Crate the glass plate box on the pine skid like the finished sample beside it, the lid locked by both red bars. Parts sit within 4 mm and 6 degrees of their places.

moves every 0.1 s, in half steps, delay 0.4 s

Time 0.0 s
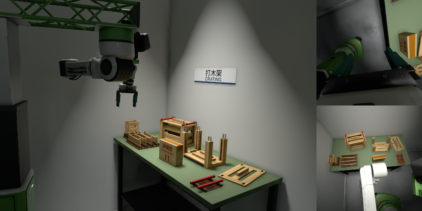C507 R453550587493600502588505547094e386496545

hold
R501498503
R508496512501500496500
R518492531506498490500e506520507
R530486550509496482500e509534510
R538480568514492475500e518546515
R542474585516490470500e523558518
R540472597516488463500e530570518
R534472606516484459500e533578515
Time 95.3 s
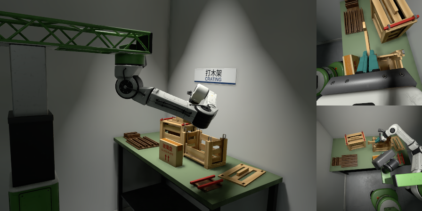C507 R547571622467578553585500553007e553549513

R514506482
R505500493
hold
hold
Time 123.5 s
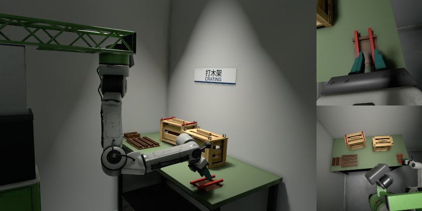C507 R561624515550580532555500416030e460585459

hold
hold
R500500500
hold
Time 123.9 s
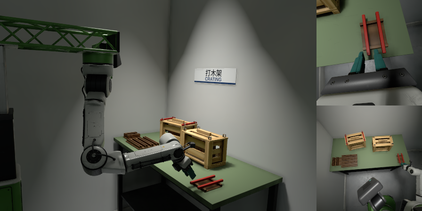C507 R544624515550580532555499416030e442585459

hold
hold
R503514503
R506530507500502500500
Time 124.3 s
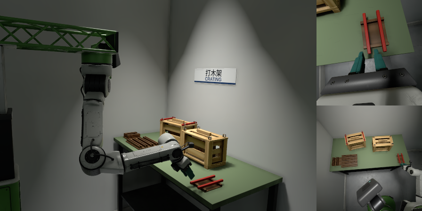C507 R543624515550580532555500416030e440585459

R508542507
R508542507
R509538505
R509528505
R503516503
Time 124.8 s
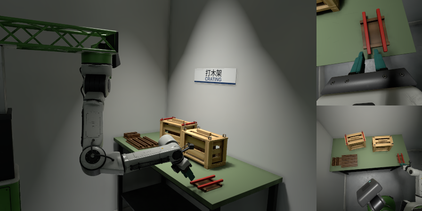C507 R544627516550580532554500416030e440586460

hold
hold
R500498500500500500471
hold
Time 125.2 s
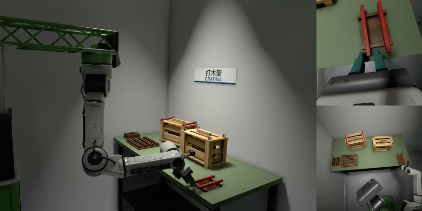C507 R546635517551580532554500416030e441588462

hold
hold
hold
hold
R500498500
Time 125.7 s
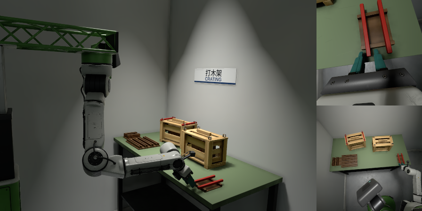C507 R546635517551580532554500416029e441588463

R500488500
R500474500
R500458500e505494493
R500448500e507492492
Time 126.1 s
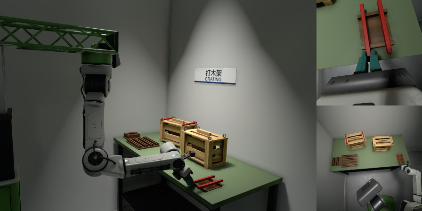C507 R546635517551580532554500416012e441588463

R500454500
R500468500
R499484502
hold
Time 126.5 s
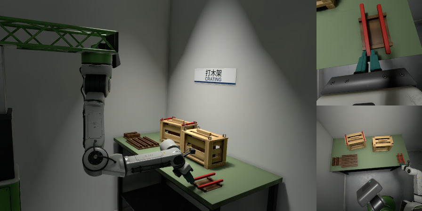C507 R546630517551580532554500416012e442587462

hold
hold
R498490510
R495478524500502500500
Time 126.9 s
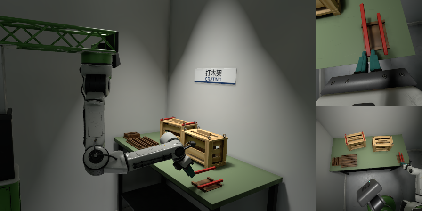C507 R546623517550580532554500416012e443585460

R492462542
R491448557
R487440566
R488436570
R486434574e553500525
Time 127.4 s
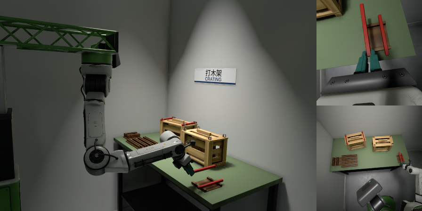C507 R545621520551580532554500416012e444585460

R486434574
R486438570
R488446560
R491460546
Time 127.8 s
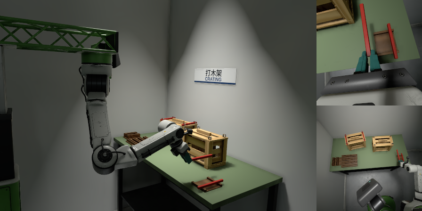C507 R543609533551580531553500415012e452585463

R495472530
R499486514
hold
hold
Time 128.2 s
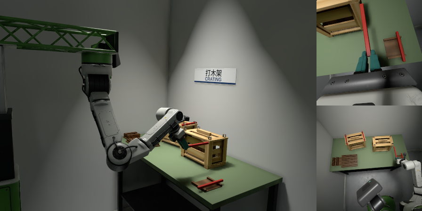C507 R540597547551580531553500415012e465583468

hold
R507500505
R513502510
R517502511
